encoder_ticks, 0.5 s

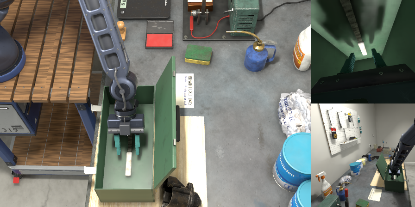R joints -99 38 -43 120 -28 15 91, 537 459 52, 59 2 -81, -3 100 0, 50. Camera 1097 633 1277, -52 -6 -85, -4 100 -5
927,2485,1556,3414,1725,2214,3084,50

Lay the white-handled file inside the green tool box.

864,2333,1520,3410,1705,2361,3038,50
